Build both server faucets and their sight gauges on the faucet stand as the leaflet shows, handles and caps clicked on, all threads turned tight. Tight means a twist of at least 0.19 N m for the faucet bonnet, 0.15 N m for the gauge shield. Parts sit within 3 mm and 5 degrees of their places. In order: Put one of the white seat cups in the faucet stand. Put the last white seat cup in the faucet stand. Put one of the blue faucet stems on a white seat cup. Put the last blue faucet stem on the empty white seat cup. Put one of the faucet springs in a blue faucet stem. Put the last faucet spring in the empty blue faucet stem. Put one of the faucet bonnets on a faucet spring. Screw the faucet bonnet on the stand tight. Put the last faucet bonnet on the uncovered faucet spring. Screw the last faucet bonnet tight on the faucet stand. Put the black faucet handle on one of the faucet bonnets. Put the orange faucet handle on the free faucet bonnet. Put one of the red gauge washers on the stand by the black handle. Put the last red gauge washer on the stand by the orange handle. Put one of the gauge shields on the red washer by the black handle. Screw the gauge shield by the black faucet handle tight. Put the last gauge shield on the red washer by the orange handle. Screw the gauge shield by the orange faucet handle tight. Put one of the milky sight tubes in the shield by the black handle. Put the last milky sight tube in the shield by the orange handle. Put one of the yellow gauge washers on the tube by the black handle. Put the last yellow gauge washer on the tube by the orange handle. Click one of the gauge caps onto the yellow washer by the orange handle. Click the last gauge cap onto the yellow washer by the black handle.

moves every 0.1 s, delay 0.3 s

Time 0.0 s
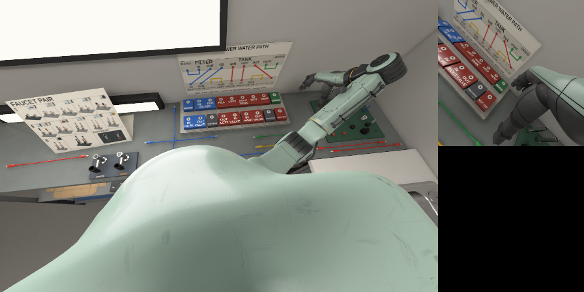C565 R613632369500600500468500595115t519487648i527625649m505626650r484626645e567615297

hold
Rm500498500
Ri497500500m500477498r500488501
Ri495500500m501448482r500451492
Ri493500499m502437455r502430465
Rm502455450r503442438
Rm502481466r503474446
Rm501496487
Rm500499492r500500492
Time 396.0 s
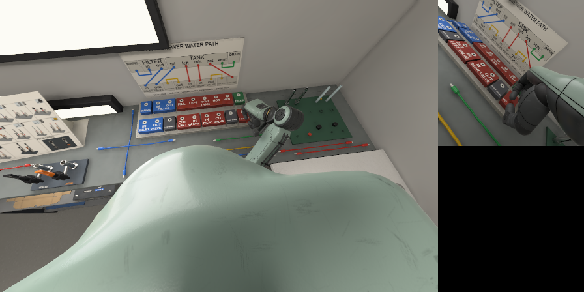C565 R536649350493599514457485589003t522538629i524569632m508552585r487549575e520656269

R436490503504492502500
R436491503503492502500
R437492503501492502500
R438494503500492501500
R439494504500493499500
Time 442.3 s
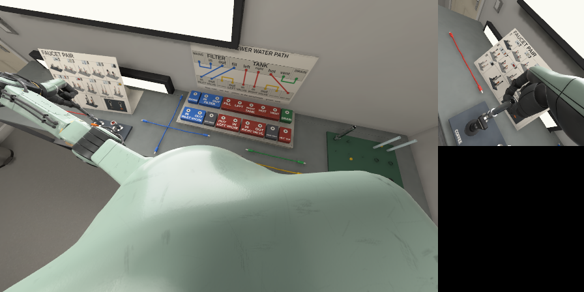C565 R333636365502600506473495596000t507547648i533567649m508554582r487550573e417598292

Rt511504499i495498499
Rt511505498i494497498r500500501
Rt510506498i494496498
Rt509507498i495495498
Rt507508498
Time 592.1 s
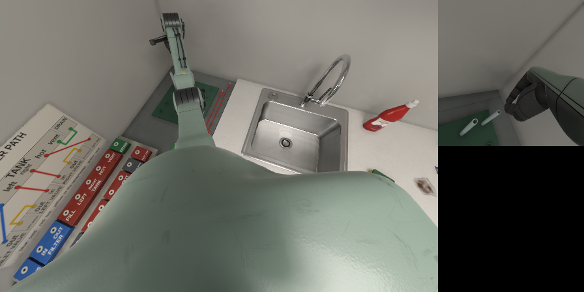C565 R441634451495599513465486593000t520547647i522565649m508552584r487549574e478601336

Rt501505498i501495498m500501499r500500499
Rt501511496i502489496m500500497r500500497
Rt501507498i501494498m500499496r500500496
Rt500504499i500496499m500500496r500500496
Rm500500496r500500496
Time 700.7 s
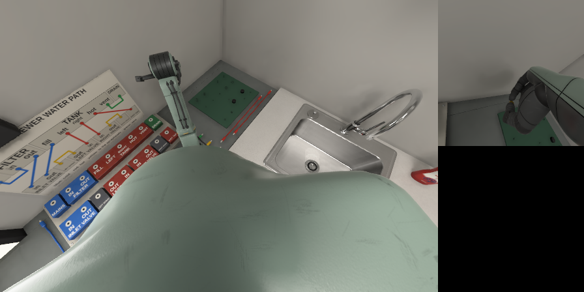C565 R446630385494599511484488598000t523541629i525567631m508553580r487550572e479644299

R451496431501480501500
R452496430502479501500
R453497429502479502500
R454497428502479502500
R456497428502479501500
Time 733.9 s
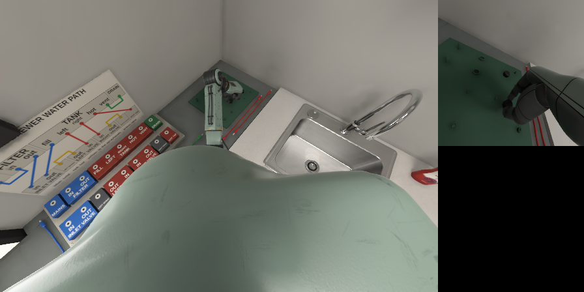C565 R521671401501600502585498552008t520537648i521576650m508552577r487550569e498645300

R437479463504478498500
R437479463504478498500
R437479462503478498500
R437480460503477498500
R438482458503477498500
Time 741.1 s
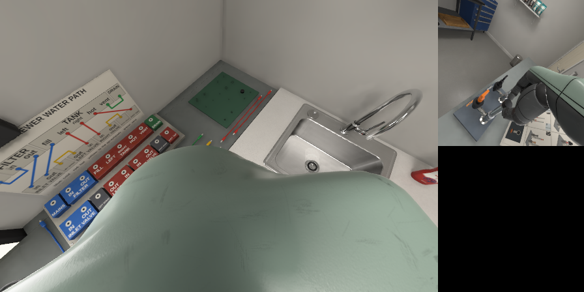C565 R327631139499600497460497408012t520535649i521578650m508554576r486552567e412593205

R501498500m500496507r501497508
R501496500m500499507r500499507
R500493500m499502505
R500490500t499501500i500499500m499501505r500500503
R500490500501500500500t499504500i500495500m500500504
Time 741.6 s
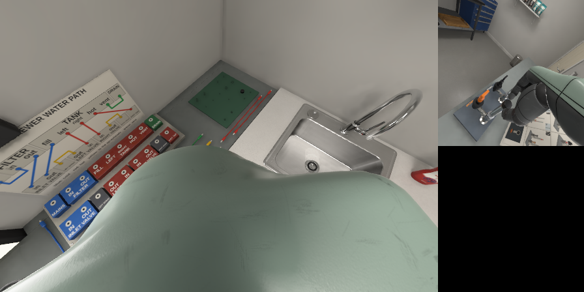C565 R327630139499600497460497408014t520533649i521580650m508552583r487548576e412593205

R500493500503500500500t499505500i500494500r500500501
R501497499503500499500t500505500i501494500m500500501
Rt500505500i501494500
R500499500t500505500i501494500
Rt500505500i500494500
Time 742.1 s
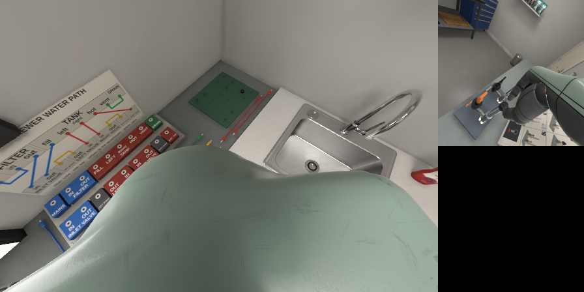C565 R327626138499600499460499408008t519537649i521575650m508553590r487548580e411590204

Rt500505500i500494500
Rt500505500i501494500
Rt500505500
R500502500t500505500
R500505499t500503499i500495499
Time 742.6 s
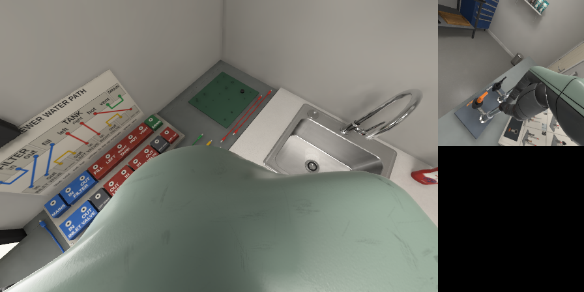C565 R327626138500600500460500408000t520544649i522566651m508553590r487548580e411589204

R500508498t501509496i502489496m500500497r500500498
R500510499t500507498i501492498m500499496r500500496
R500510500t500504499i500499500m500500496
R500513501501500500500t501510498i501494498m500500496r500500497
R500517501t501511497i501492497r500501498
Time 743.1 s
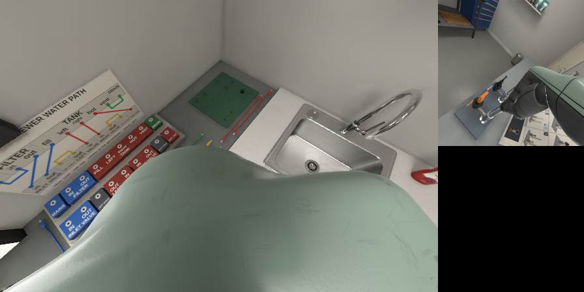C565 R327628138500600500460500408000t519546649i523560650m508553588r487548579e411589204

R500520500t502512497i502490497m500500498r500501498
R499521500t502513496i502490496r500501498
R499520501t502514495i502489496m500500498r500501498
R500516501
R500509502t502517495i502487495m500500498r500500498
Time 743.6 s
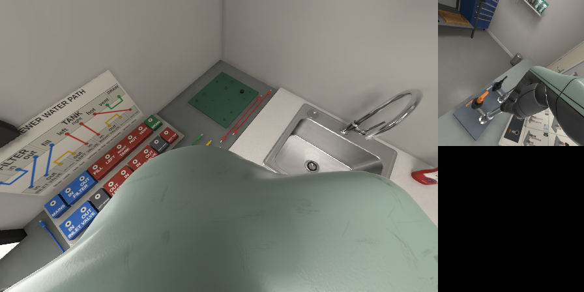C566 R326629137498600499460499408000t519545650i523560650m508553583r487549574e410589203

R500501501t502518494i502485494
R500493501t502516495i502487495m500501498
R500486501t501509497i501492497m500500499
R500481500i501494498m500500501r500500501
R501485500t501510497i501493498m500500502
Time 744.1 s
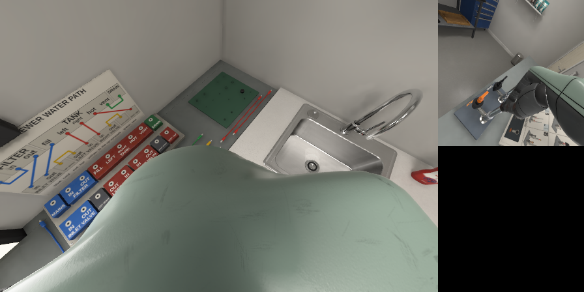C565 R327628138500600500460500408000t519547649i523560650m508553581r487550571e411589204

R501490500t502511497i502491497m500500502
R500495500t502509497i502492497
Rt501505499i500498500m500500502r500500502
Rt501503499i499501500m500500504r500499504
Rm500500505r500499505
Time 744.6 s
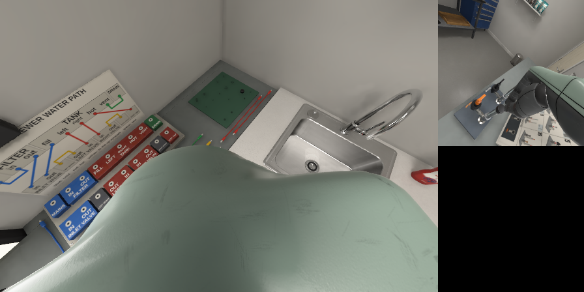C565 R327621138500600500460500408000t518547649i523560650m508553582r487550572e410586203

Rt501503499i500502500m500500504r500499504
Rt501504499m500500503r500500503
hold
Rr500500501
Rt501504499m500500501
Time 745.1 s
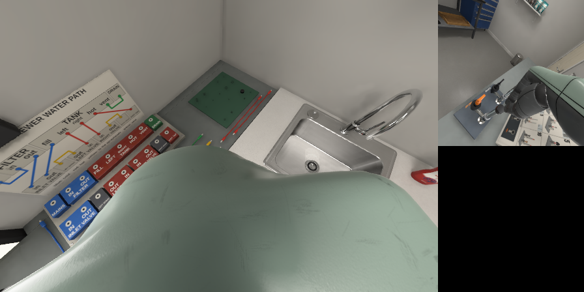C565 R327621138500600500460500408000t518545649i523560650m508553587r487548578e410585203

hold
hold
hold
Rt501503499
hold
hold
Rt501504499
hold
R500499500m500500499
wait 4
Ri500503501
hold
hold
Rt500505498i500499499m500500499r500500498
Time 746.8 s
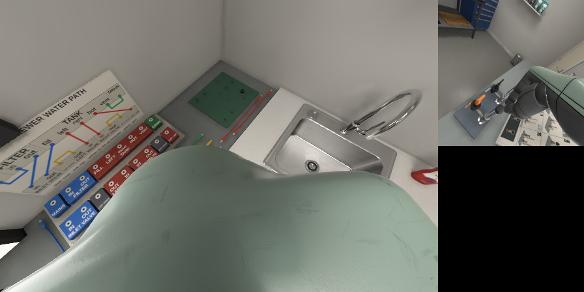C565 R327621138500600500460500408000t519545649i523560650m508553588r487548579e410585203

R501500501i500498499m500500498r500500497
R503501508500503501500t501500499i500502500r500500498
R506502517500505501500t501490500i498515502m500500501r500500501
R509504524499506501500t501482500i497525502m500500503r500500503
R510504528499508501500t500483500i497524500
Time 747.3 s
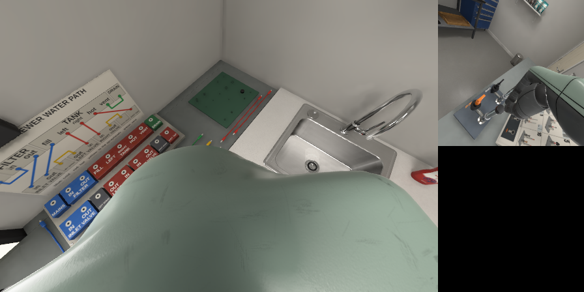C565 R327621138500600500460500408000t518546649i523561650m508553587r487549577e410585203

R512505531500509501500
R513505532500509501500t500497500i499505498
R514505537500510501500
R515506542500512501500
R516507546500513501500
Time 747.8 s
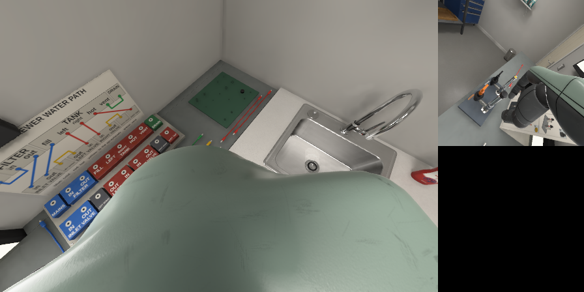C565 R332622151497600499448498415021t519528648i520584651m508553589r487548579e416605210

R518507549500514501500
R520508555500516501500
R522509560500517501500
R525510567500519502500t500501500
R527511575500521502500
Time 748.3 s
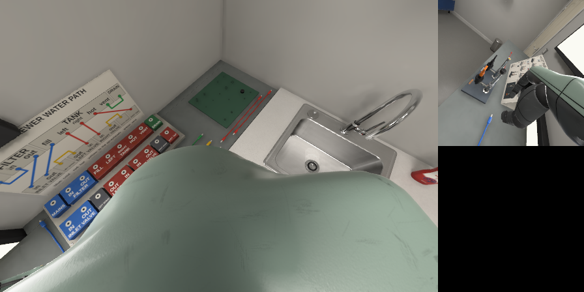C565 R341626174493600499430494429022t519528649i520585650m508553590r487549579e425625221

R529512579500523502500
R529512579500523503500
R531512578500523502500
R532512579500523502500
R533512578500523502500
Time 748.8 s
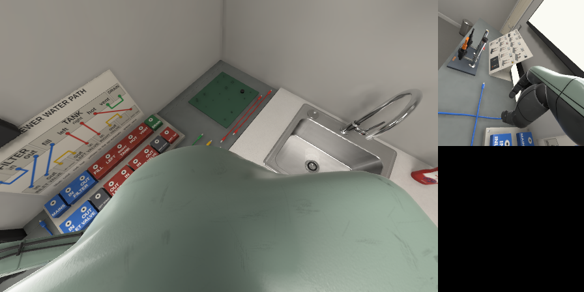C565 R355631212488599500409489460021t519528649i520585650m508553590r487549579e442643237

R535511577501524502500
R537511576501524503500
R539512575500524503500
R541512574500524503500
R543511573500524503500
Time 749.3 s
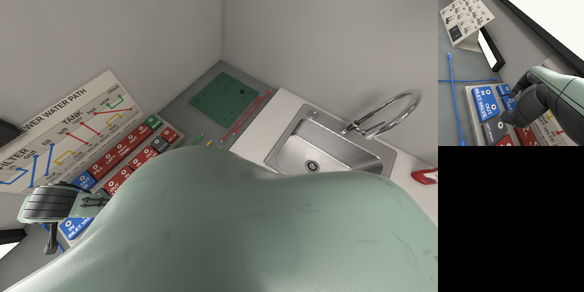C565 R374637254483598505402483503021t519528649i520585650m508553590r487549579e464655249

R545511571500524502500
R545511568500524502500
R546511565500523501500
R547510563499522499500
R548509562498523499500
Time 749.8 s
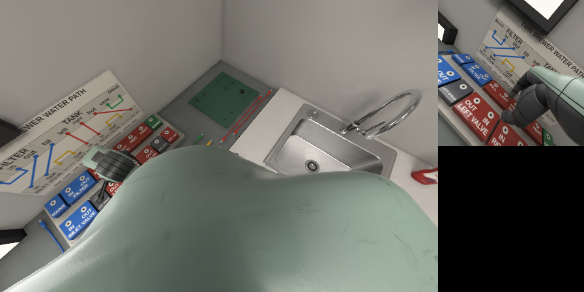C565 R397643294480597511414477545021t519528649i520585650m508553590r487549579e486660253

R550510562498523499500
R553510562498523498500
R556509562497524498500
R559510562497524499500
R561510560497524499500
